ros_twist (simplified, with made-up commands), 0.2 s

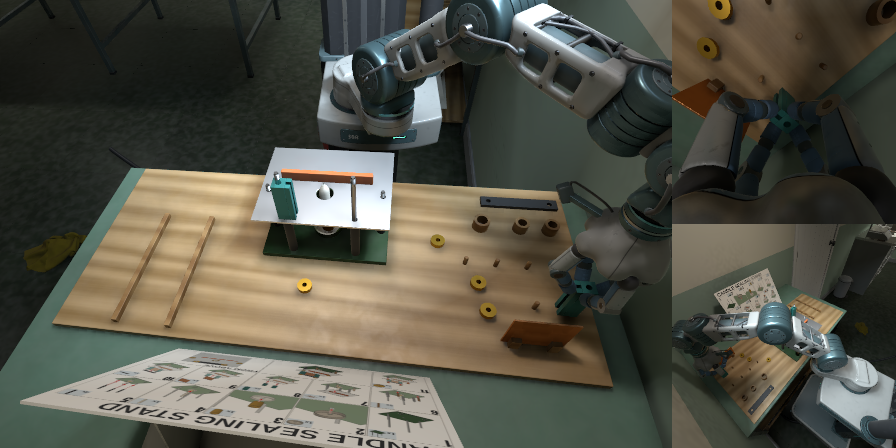R 604 363 944, 0 0 -100, 7 100 0, 26, tips 0 -22 156, 19 0 157, 0 23 157, -17 0 157. Base. Camera 927 31 1500, -61 -9 -78, -7 100 -6

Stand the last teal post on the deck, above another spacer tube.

twist: {linear: {x: -0.003, y: -0.011, z: 0.123}, angular: {x: 0.00, y: 0.00, z: 0.00}}
gripper: {position: 0.011}
thumb: {thumb_x: 0.000, thumb_y: 0.000, thumb_z: 0.000}
index: {index_x: 0.000, index_y: 0.000, index_z: 0.000}
middle: {middle_x: 0.000, middle_y: 0.000, middle_z: 0.000}
ring: {ring_x: 0.000, ring_y: 0.000, ring_z: 0.000}
cmd_vel: {linear: {x: 0.000, y: 0.000}, angular: {z: 0.00}}
